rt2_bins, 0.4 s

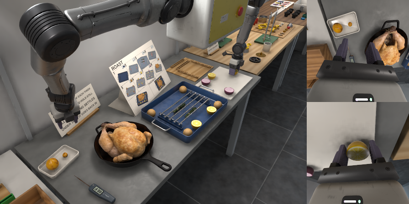R 98 -612 35, 0 0 -100, 3 -100 0, 57. L 266 533 230, 30 -6 -95, -22 -98 -1, 50. Base. Camera -490 858 875, 54 -60 -60, -74 -67 0

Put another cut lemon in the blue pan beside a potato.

0 128 128 128 128 128 128 113 128 128 128 128 128 128 120 128 128 128
